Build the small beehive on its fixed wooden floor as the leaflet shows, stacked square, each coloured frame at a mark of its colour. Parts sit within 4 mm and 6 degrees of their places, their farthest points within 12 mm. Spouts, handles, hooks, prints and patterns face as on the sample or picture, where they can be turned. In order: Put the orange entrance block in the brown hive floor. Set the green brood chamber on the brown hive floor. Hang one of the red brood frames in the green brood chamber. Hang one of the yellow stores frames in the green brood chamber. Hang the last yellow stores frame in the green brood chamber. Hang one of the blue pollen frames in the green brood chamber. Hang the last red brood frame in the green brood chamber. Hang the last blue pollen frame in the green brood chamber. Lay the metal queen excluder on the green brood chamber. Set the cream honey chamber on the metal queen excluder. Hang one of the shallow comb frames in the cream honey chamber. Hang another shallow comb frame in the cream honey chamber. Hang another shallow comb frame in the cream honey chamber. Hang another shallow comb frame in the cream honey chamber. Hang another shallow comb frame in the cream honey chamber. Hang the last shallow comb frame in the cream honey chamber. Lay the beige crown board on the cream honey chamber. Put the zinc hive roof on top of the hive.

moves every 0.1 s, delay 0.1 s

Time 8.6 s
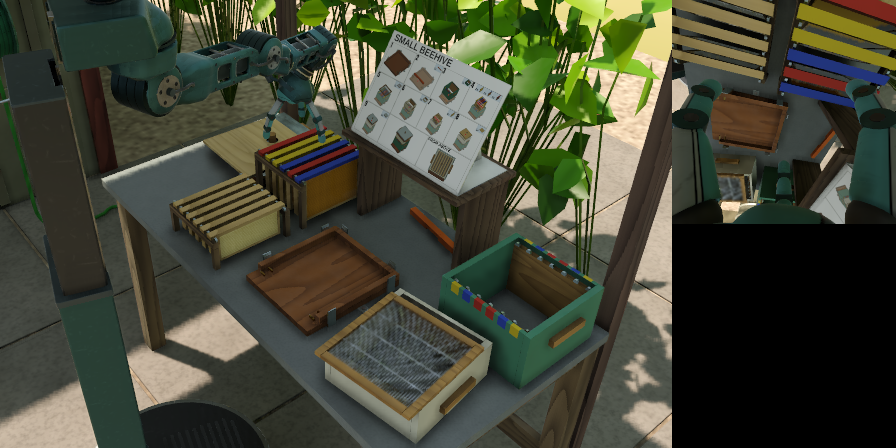C537 R475761696500600500592500538148t500416653i573542653m427542653e456686650

hold
R501502501501498499500t500506500i495497500m505497500
R501506504502496497500t500512500i490494500m510494500
R502513507503491494500i490494500m510494500
R503520511505486490500t500509500i491495500m509495500
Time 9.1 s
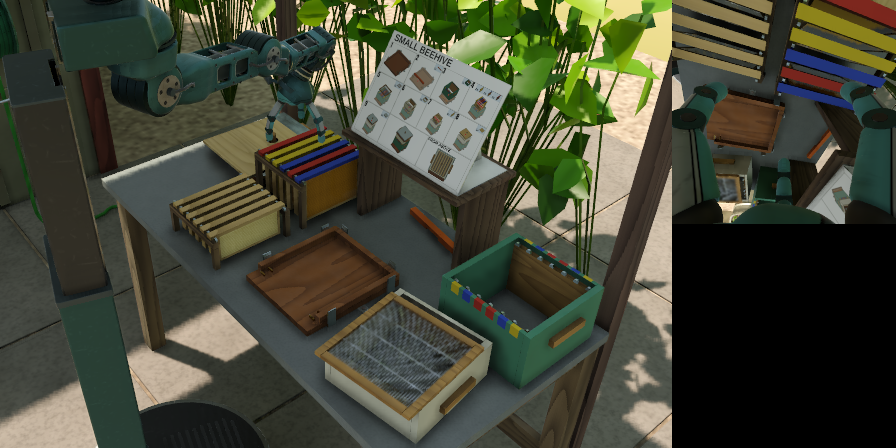C537 R475762697503600502591497542135t500424653i566538653m434538653e456686650

R504525514506480487500t500506500i491495500m509495500e483530500
R503525514506476486500t500505500i491495500m509495500e479541495
R502523510505473486500t500505500i491495500m509495500e479540496
R501518507502471487500t500507500i491495500m509495500e481527498
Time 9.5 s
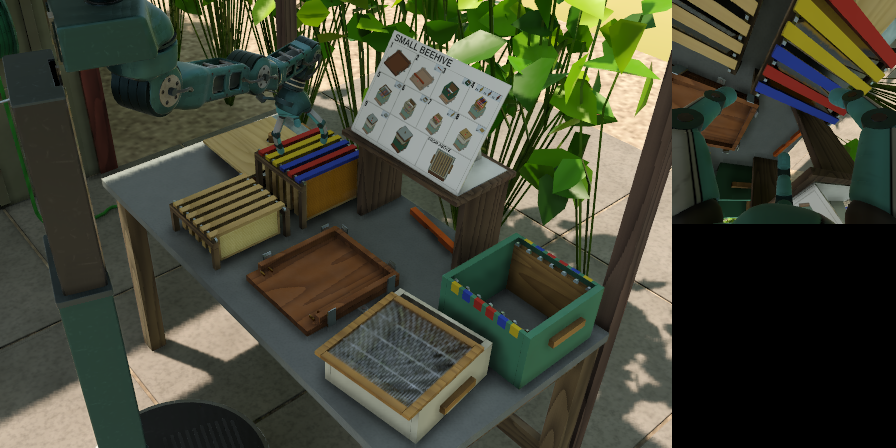C537 R477772703518597513572478566113t500433653i555532653m445532653e449698650

R500513503498470489500t500508500i490495500m510495500
R500509500495469491500t500508500i490494500m510494500
R500505498492469493500t500508500i490494500m510494500
R500503497490470494500t500508500i490494500m510494500
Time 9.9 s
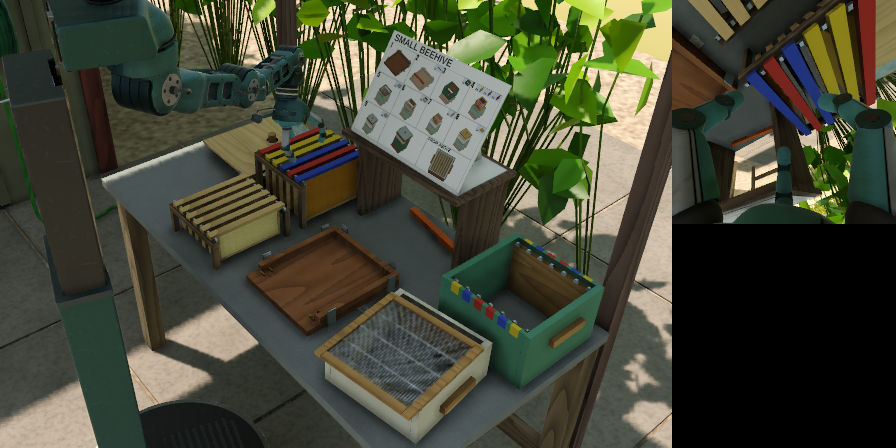C537 R477777704525595519534473590090t500442653i544526653m456526653e443706649

R499501496489470494500t500508500i490494500m510494500
R499500494489470494500t500508500i489494500m511494500
R499499493489470493500t500511500i489494500m511494500
R499498492490470493500t500512500i495497500m505497500
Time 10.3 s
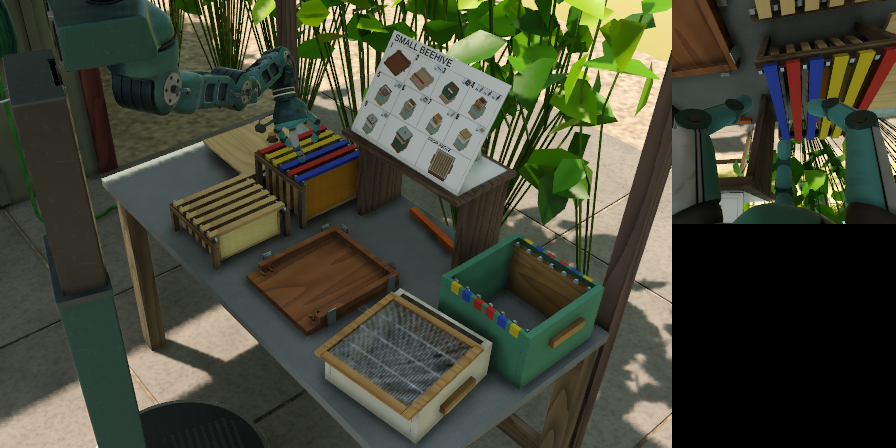C537 R477777702525596515491487599066t500451653i533519653m467519653e438708650

R498498491491469493500t500512500i495497500m505497500
R498497488491470492500t500513500
R496496485492470492500t500505498i491495497m509495497
R496495482493469492500t500515494i478487490m522487490
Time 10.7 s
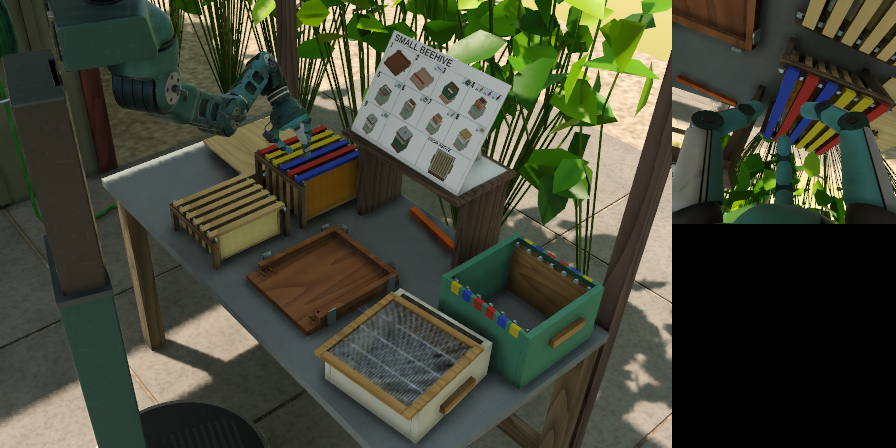C537 R477776698529595514449502586046t500467653i527515653m473515653e432722643

R496495481493469492500t500502499i498499499m502499499
R496495481493469491500t500511498i492495497m508495497
R496495481494469491500t500496503i512507505m488507505
R497495480495469491500
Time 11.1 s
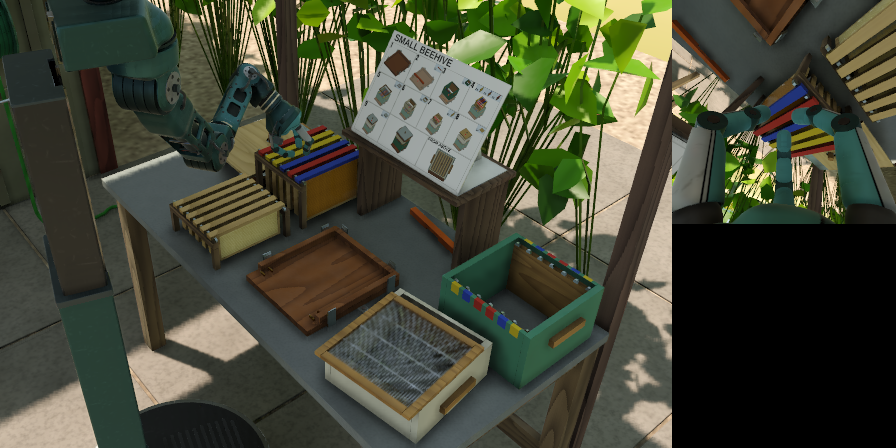C537 R475774690532593518418517555025t500475650i516509649m484509649e425737629

R497495480495469491500
R497495480495469491500t500498501
R497495480496469491500
R496496480496469491500
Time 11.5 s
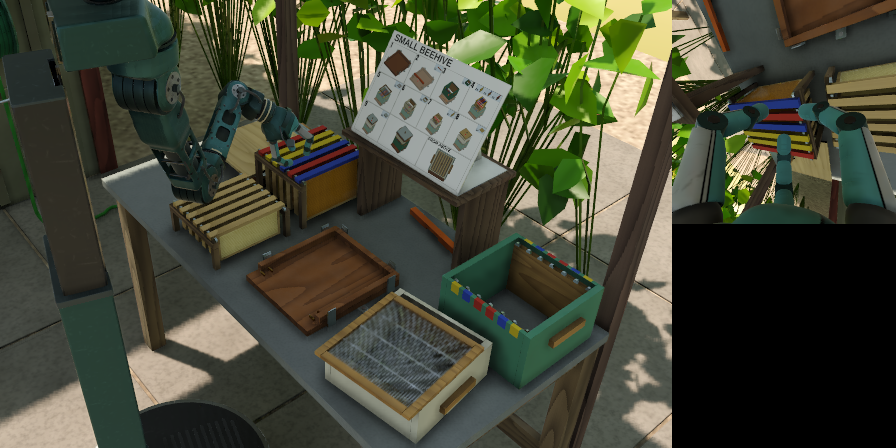C537 R474772682533590527406531513041t500471652i525514652m475514652e420747612

R496496480496469492500
R497497481496469492500
R497496483497472491500
R497494485499476491500
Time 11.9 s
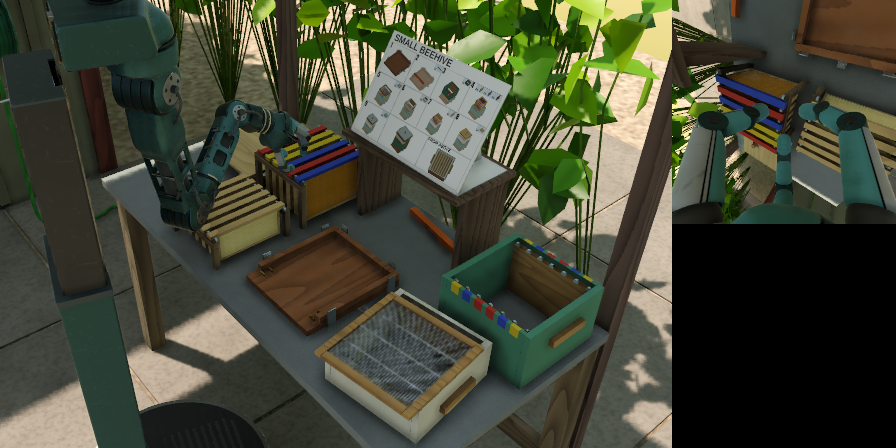C537 R472770675530588536414541470042t500471652i525515652m475515652e417753595

R498494488500481492500
R499495492500487494500
R499497496500493497500
R500498499
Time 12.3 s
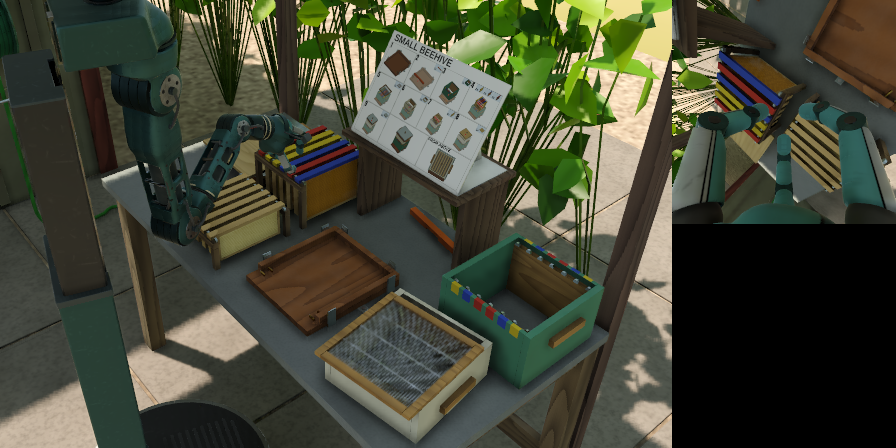C537 R471768670530586542428549451042t500471652i525515652m475515652e413754585

hold
hold
hold
R500502500
R500507500e500507500
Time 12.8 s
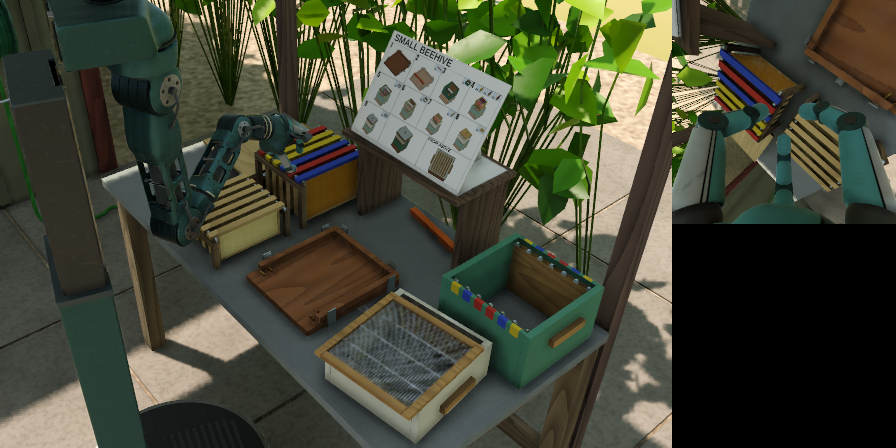C537 R471767670529586543429549450042t500471652i525515652m475515652e413754584

R500514500e500515500
R500521500e500521499
R500526500e499522498
R500527500e499522497
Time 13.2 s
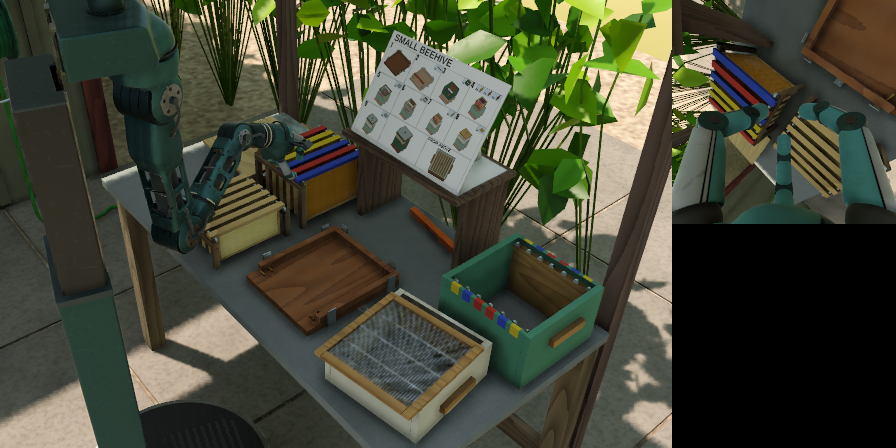C537 R471774670529586543428549450042t500471652i525515652m475515652e413759584

R500524500e499522498
R500521500e500522500
R500521500e500522500
R500521500e500522500
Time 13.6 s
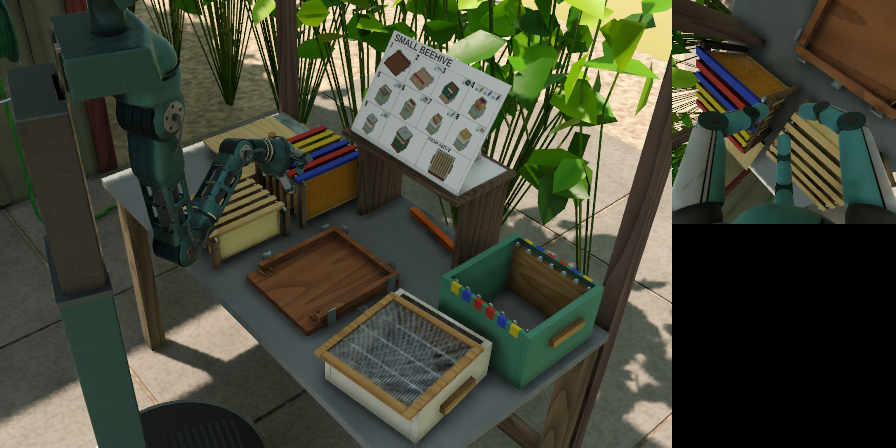C537 R471784670529586543428549450042t500471652i525515652m475515652e413768584

R500521500e500522500
R500522500e500522500
R500522500e500522500
R500521500e500522500
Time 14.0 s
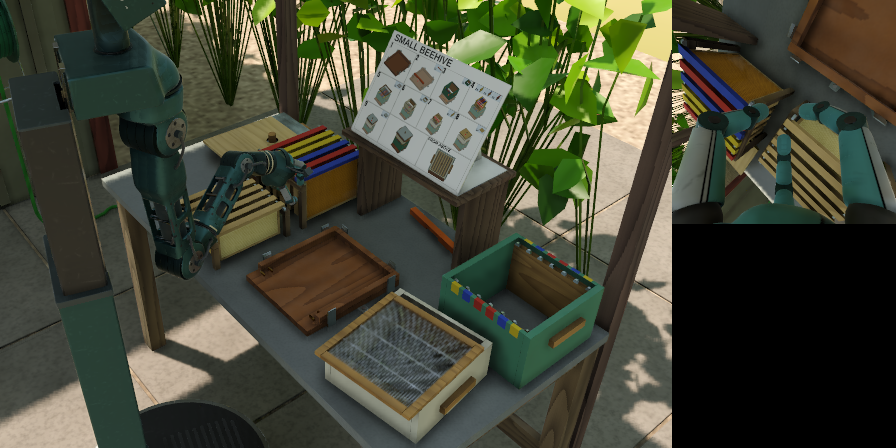C537 R471793670529586543428549450042t500471652i525515652m475515652e413777584

R500521500e500522500
R500519500e500522501
R500516500e501522502
R500509500e501514502
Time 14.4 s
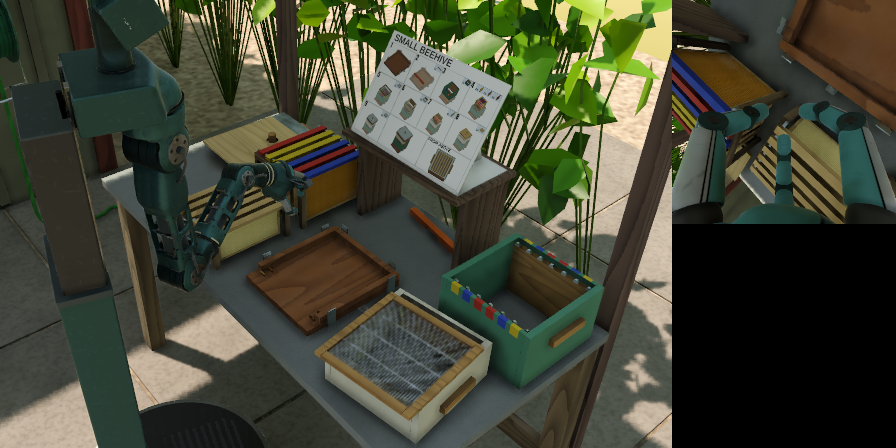C537 R471802670529586543428549450042t500471652i525515652m475515652e413787584

hold
hold
hold
hold
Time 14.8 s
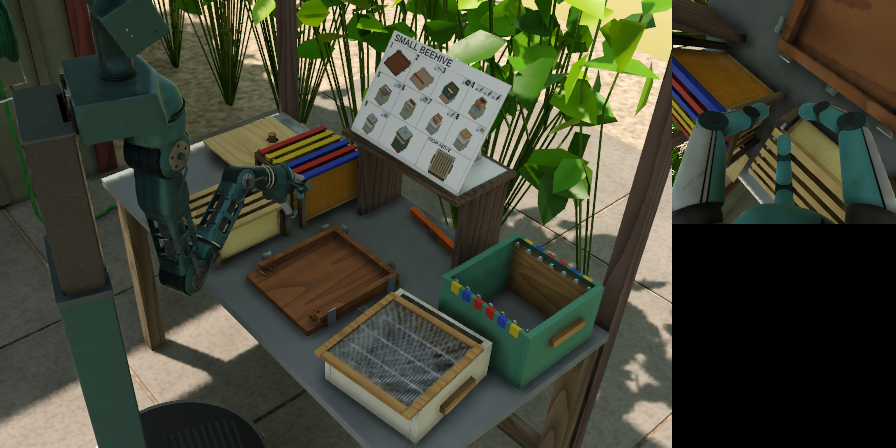C537 R471803670529586543428549450042t500471652i525515652m475515652e413790584

hold
B504500497
B514500488
B529499475
B543499462
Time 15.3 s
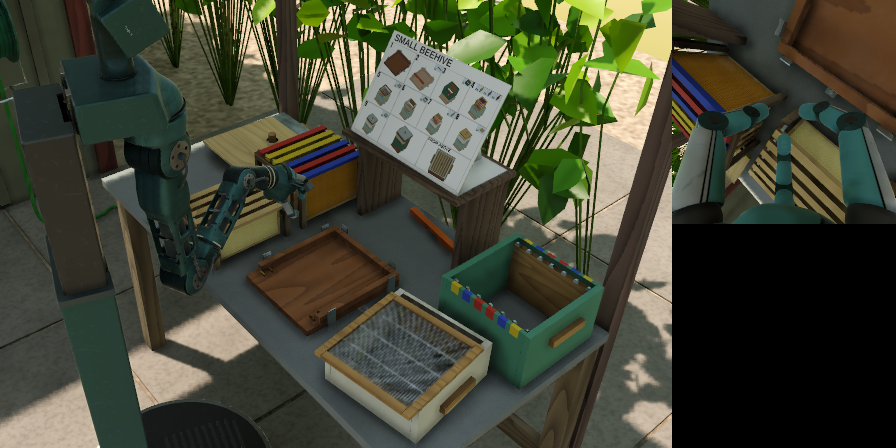C537 R473803670530585542428550451042t500471652i525515652m475515652e415790585

R506502501 B554498454
B560497449
B561497448
B557497453
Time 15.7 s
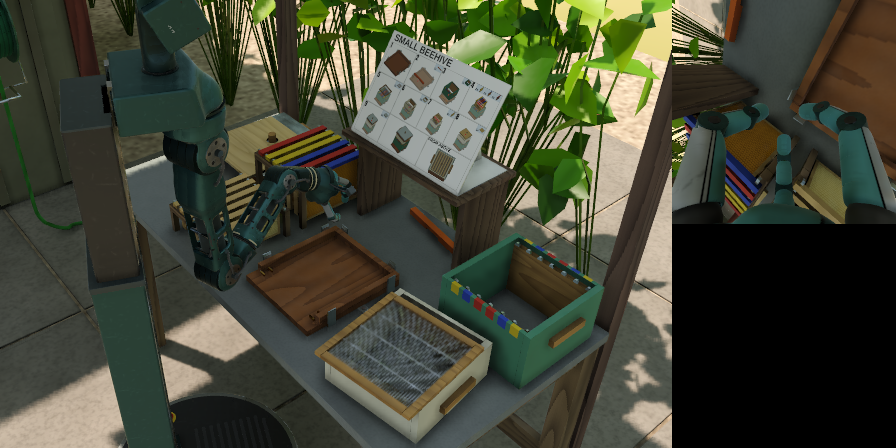C537 R506803666535586538422549460042t500471652i525515652m475515652e436790589

B548498460
B536499470
B521499483
R496499501
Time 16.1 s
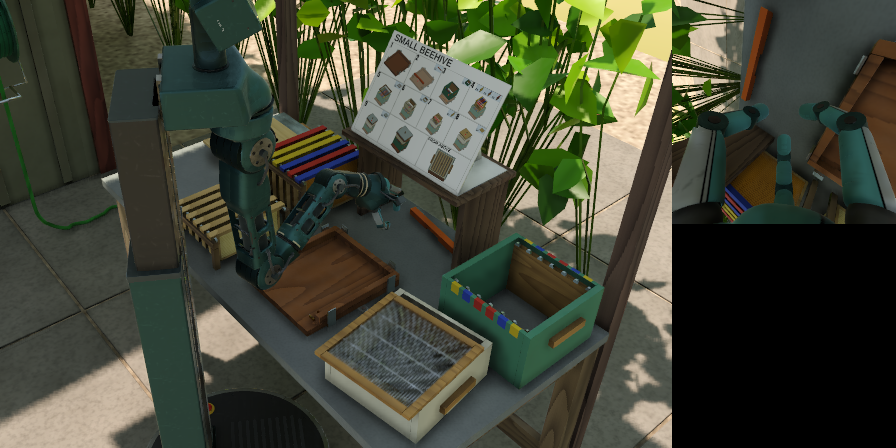C537 R536804658539586534418549470042t500471652i525515652m475515652e457790590

hold
R496498500
hold
hold
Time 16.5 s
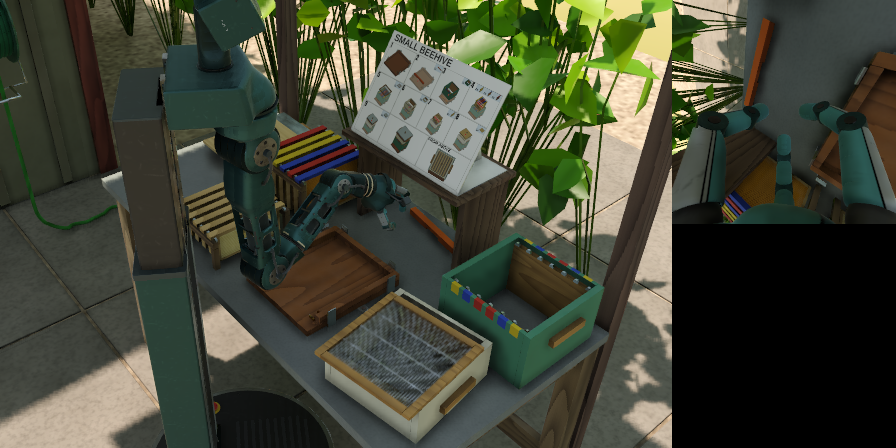C537 R537803658540585533418549471042t500471652i525515652m475515652e459790590

hold
hold
hold
R500505502498499499500
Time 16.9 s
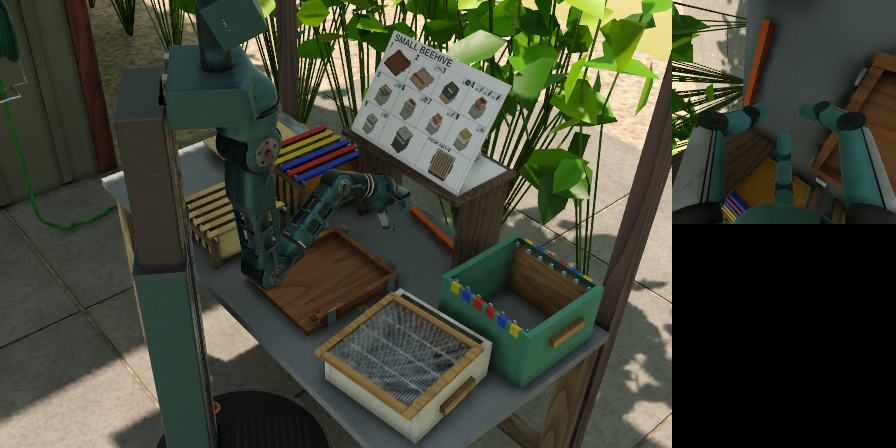C537 R538803657539586533418549471042t500471652i525515652m475515652e459790590

R504512504496498498500
R509522509493497497500
R514528515491496497500
R522532521492496497500
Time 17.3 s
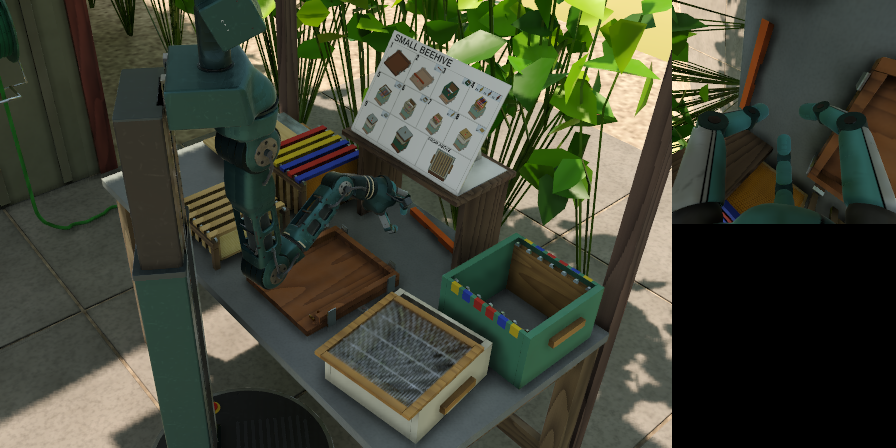C537 R539808659541586530420549466042t500471652i525515652m475515652e460790591

R529532526494497497500
R536529530
R539523532499499499500
R538518530
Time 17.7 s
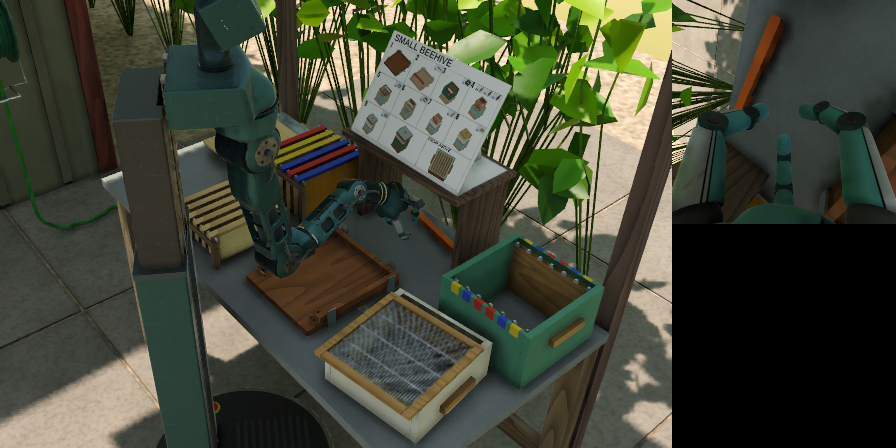C537 R551821669543588523423548458042t500471652i525515652m475515652e468788600

R532513526
R523508518
R515504512
R507502505
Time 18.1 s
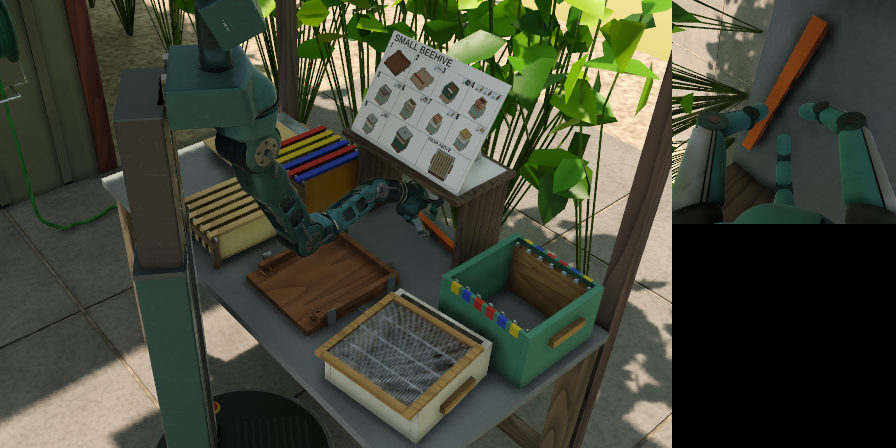C537 R564827680543587523423548458042t500471652i525515652m475515652e480782611

hold
hold
R502501500499500502500
R503504501498500503500
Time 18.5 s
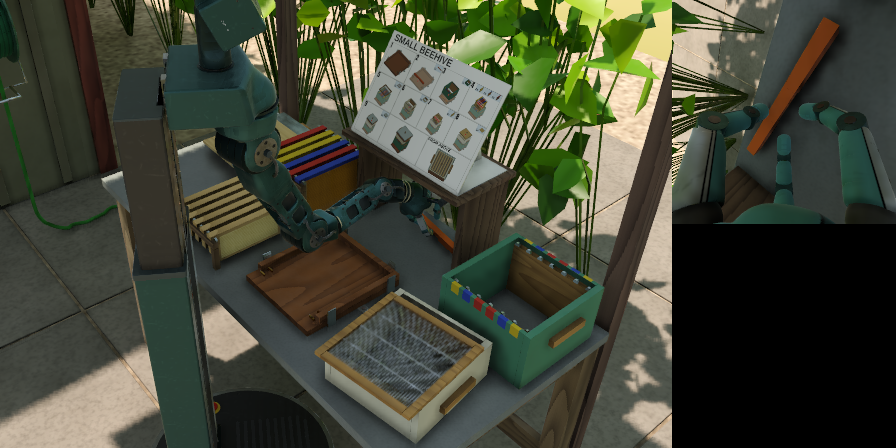C537 R566828681543587523423549458042t500471652i525515652m475515652e482781613

R505507503497500505500
R506510504496500507500
R508511505496500509500
R508512504495500509500
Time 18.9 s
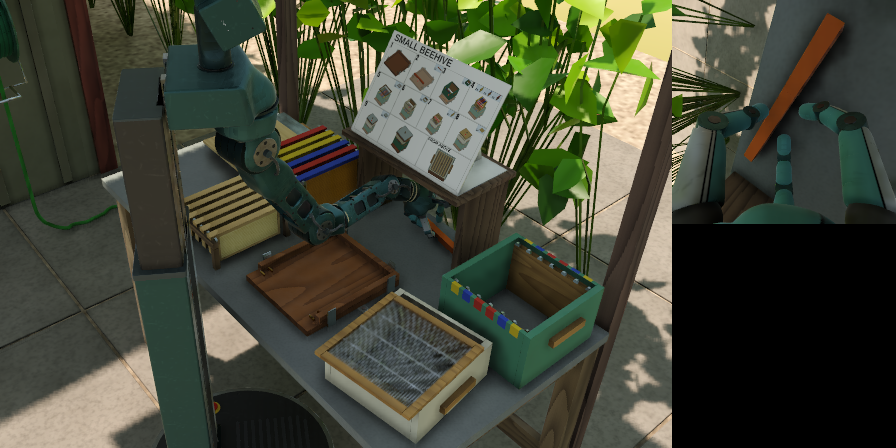C537 R568831682535592519420540456042t500471652i525515652m475515652e486778616

R507510504496500508500
R505507503497500506500
R502505501498500504500
R501502500
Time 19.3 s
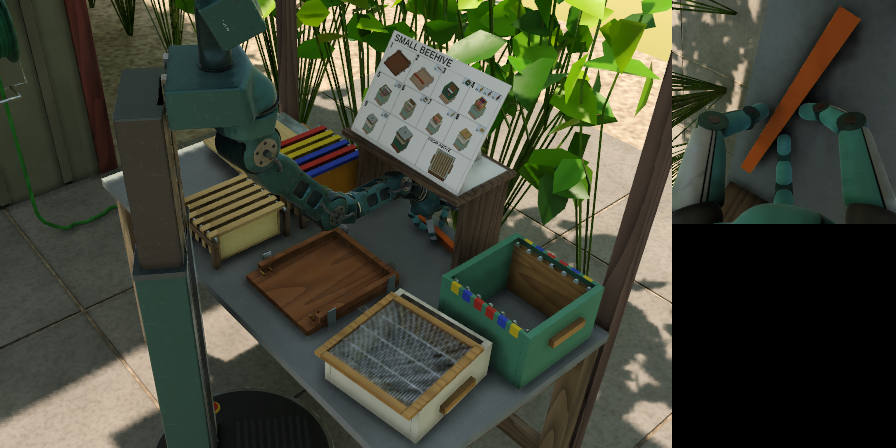C537 R570835683525596514416529454042t500471652i525515652m475515652e493772622

R501501500499500501500
hold
hold
Rt500503500i498499500m502499500
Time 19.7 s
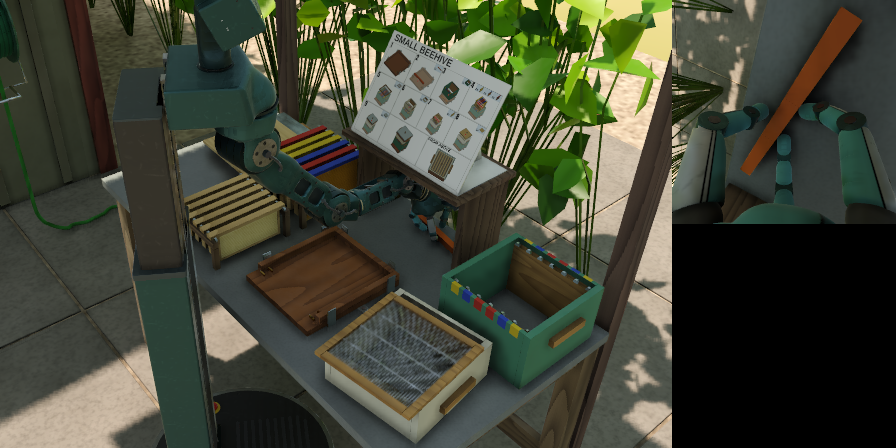C537 R570835683524596513416527454042t500471652i525514652m475515652e495770623

Rt500508500i493496500m507496500
Rt500507500i495497500m505497500
Rt500504499i495497498m505497498
Rt500507497i491495496m509495496
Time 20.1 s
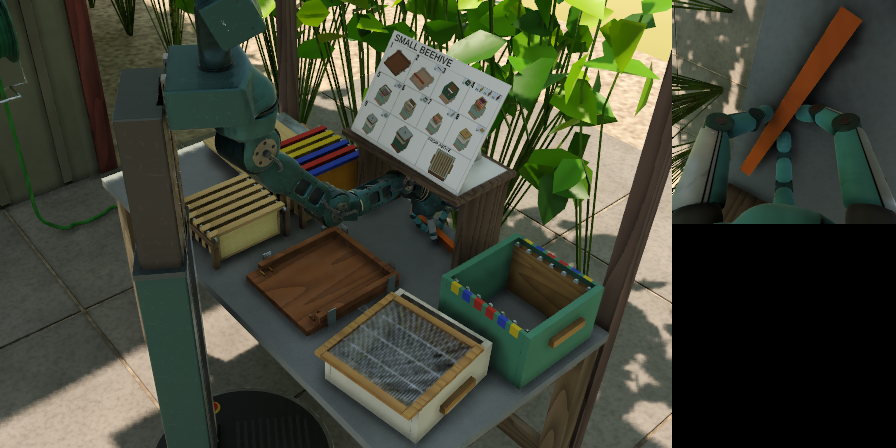C537 R570835683524596513416527454031t500477653i521512653m479512653e495770623

Rt500508496i489494495m511494495
hold
Rt500508497
hold
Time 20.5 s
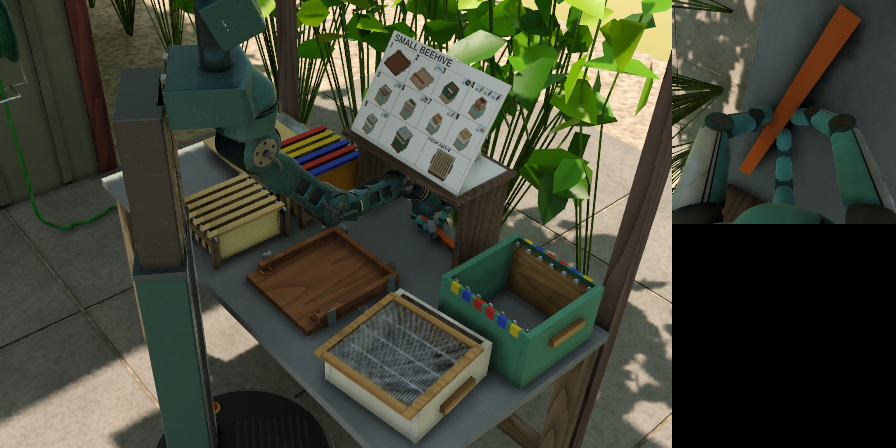C537 R570835683524596513416527454021t500477652i515508650m485508650e495770623

hold
R497498499501500498500
R493495497502500497500
R485490492503500496500
R477485487503500495500
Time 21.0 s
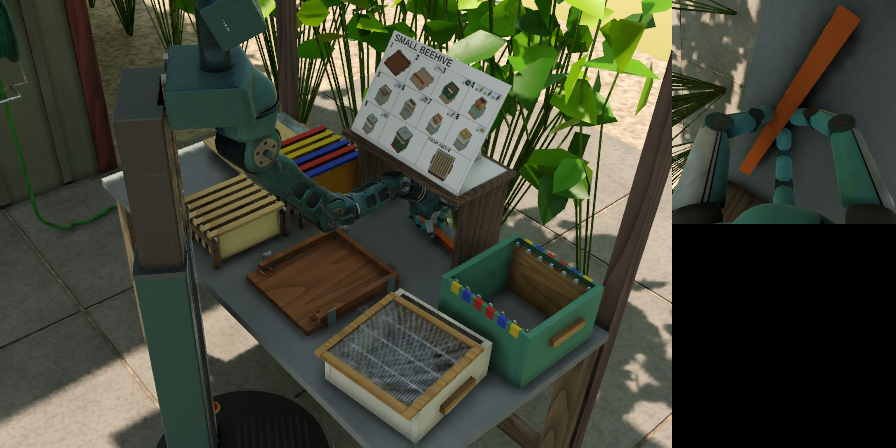C537 R569834683527595515417530454021t500477652i514508650m486508650e492773621

R467482481502500496500
R461480477501500497500
R457480473500499499500
R456481471
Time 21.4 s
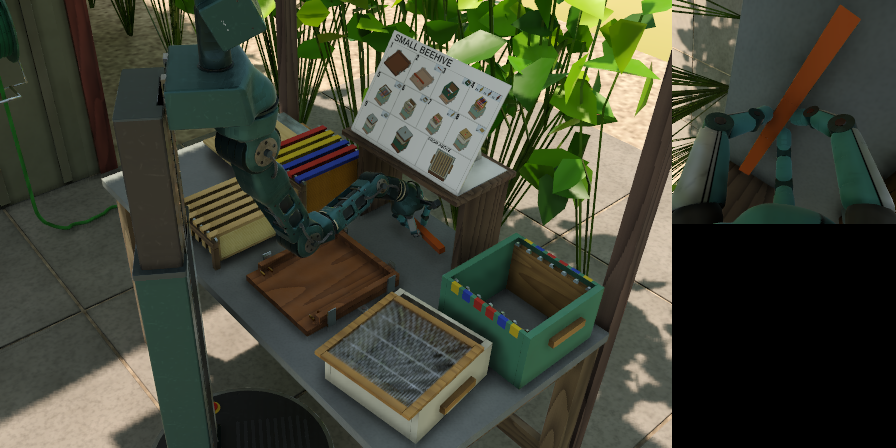C537 R555827675532593517418536455021t500477652i514508650m486508650e479783610

R456483469498498502500
R455485468498498503500
R455487468498497503500
R455489467498497503500
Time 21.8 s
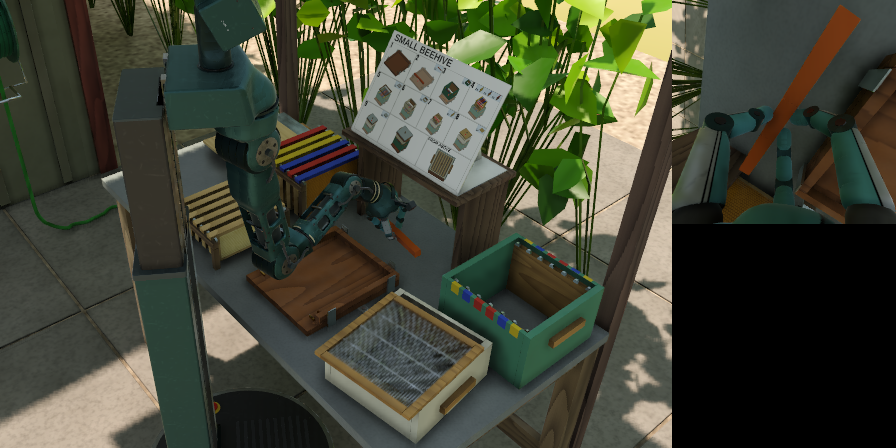C537 R536820662529594517419534452021t500477652i514508650m486508650e465789597

R454492467498497503500
R454494467498498503500
R454497467498498502500
R454498467498498502500
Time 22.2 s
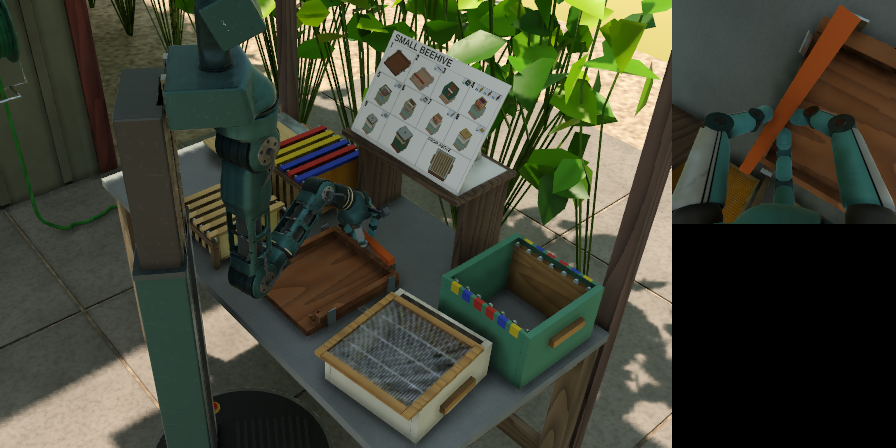C537 R517816648526595516420530449021t500477652i514508650m486508650e453790582

R454499467498498503500
R453500467499498503500
R453502467499498502500
R454502468498498502500
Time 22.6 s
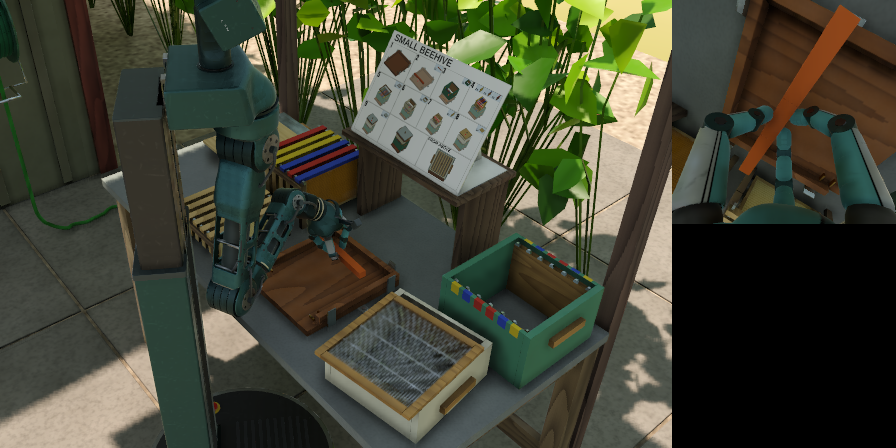C537 R497816635523596515420527446021t500477652i514508650m486508650e443786563

R459503471498497502500
R463505474498497503500
R468506476498498503500
R472505478498498503500
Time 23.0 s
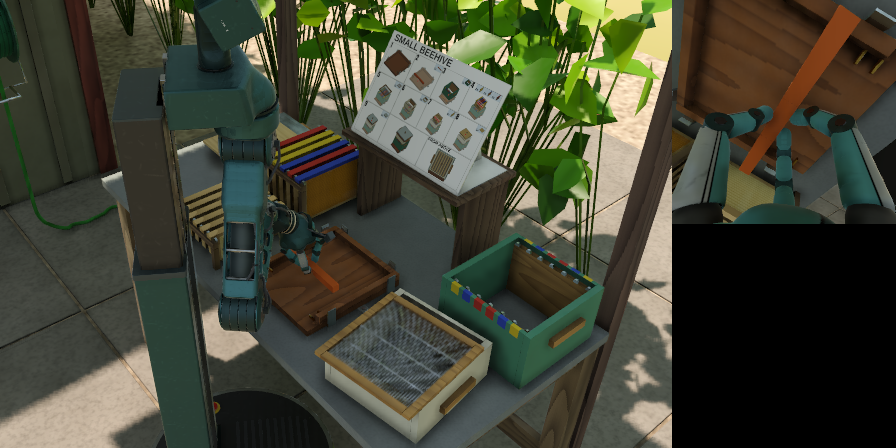C537 R480817623520597513422524442021t500477652i514508650m486508650e451778542

R476505481499497503500
R481505484499497503500
R486504487
R492502492
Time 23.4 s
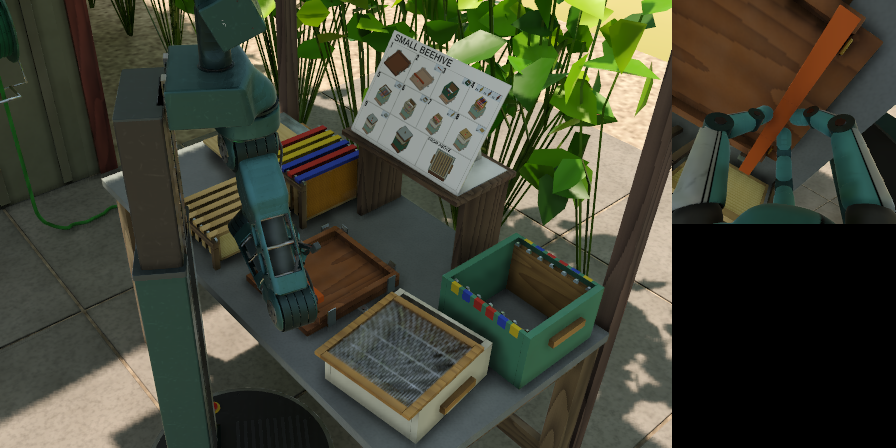C537 R472819615516598513423521439021t500477652i514508650m486508650e477773538

hold
hold
hold
R499500500
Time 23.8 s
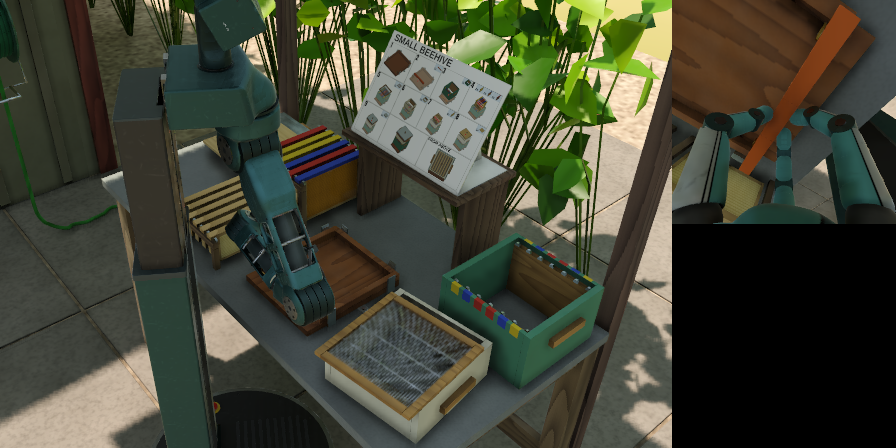C537 R470820614516598513423520439021t500477652i514508650m486508650e485772542

R500501500
R500502500
R500504500
R500508500
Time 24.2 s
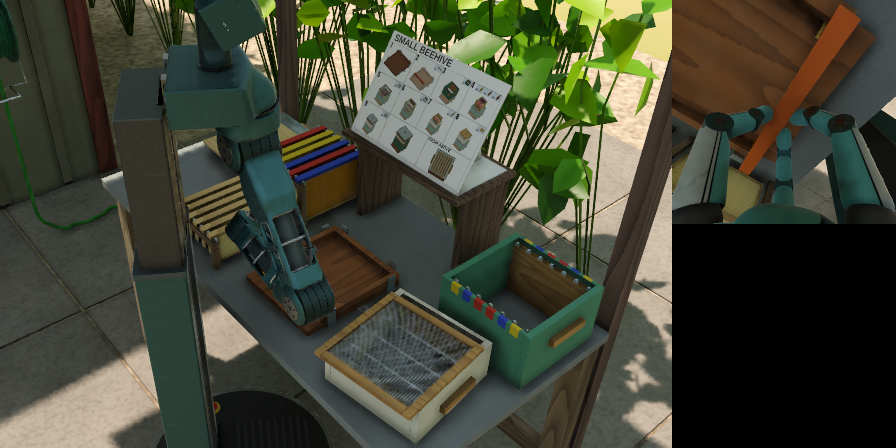C537 R470820614516598513423520439021t500477652i514508650m486508650e485772542

R500511500500499500500
R500512499
R500513499
R500513500
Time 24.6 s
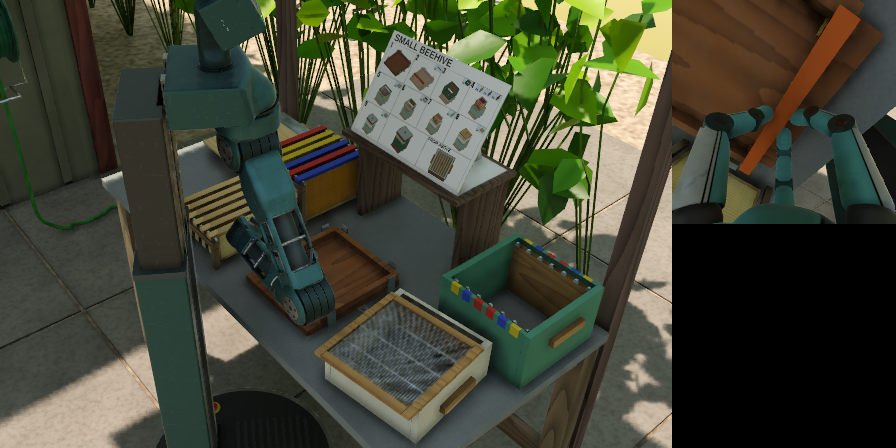C537 R470825614516598513424520439021t500477652i514508650m486508650e486772542

R500512500
R500510500
R500508500
R500505500
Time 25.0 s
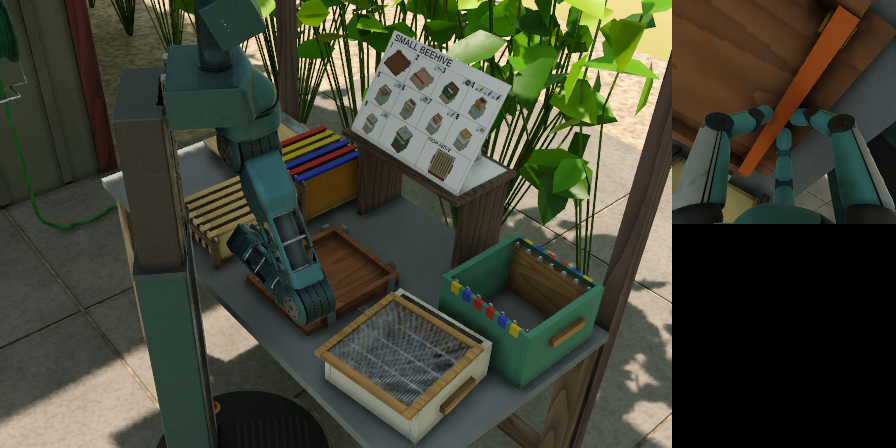C537 R470830614516598513424520439021t500477652i514508650m486508649e486772542

R500503500
Rt500504498i501500500m499501500
Rt500498500i507504503m492504503
Rt500495500i511506503m489507503
Rt500495500i511507503m489507503
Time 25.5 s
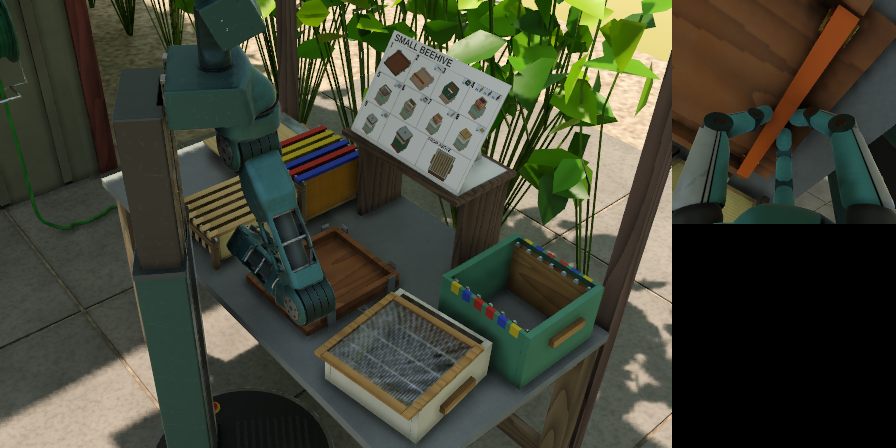C537 R470830614516598513424520439022t500476652i515509649m485509649e486772542

Rm493504502
Ri503502501m497502501
hold
hold
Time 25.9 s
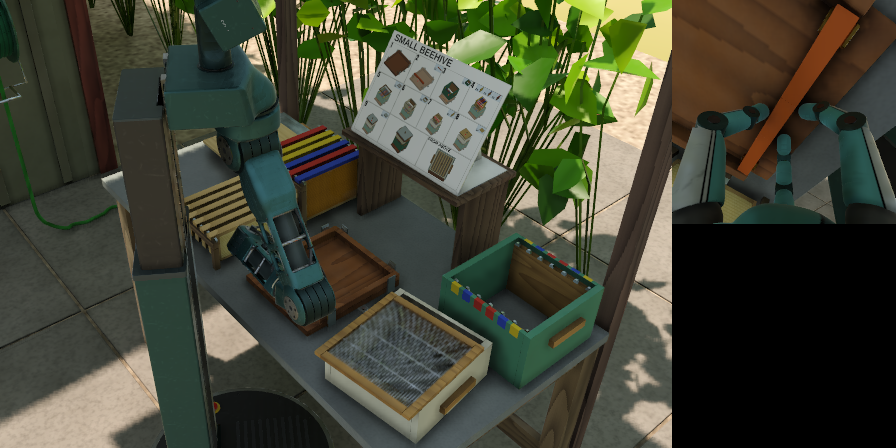C537 R470831614516598513424520439042t500471652i525515652m475515652e486772542

Rt500501500
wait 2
R500499500
R500494500e503494503
R500485500e504485503
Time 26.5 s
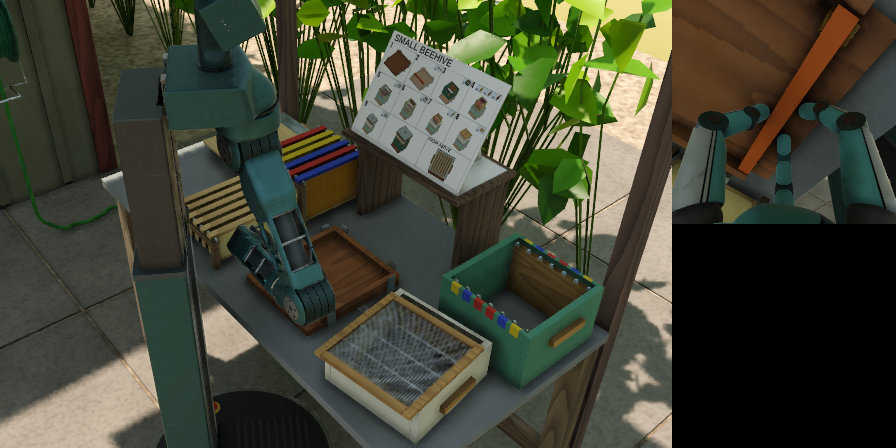C537 R470830614516598513424520439041t500472652i525515653m475515652e486772542

R500478501e502479502
R500476500500500500500e500478500
R500479500e500479500
R500485500e501481501
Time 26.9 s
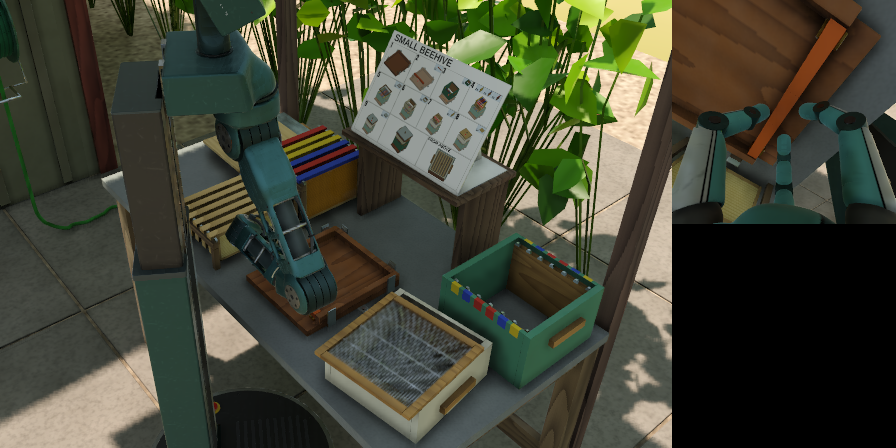C537 R470821614516598513424520439041t500472652i525515653m475515652e486764542

hold
hold
hold
hold
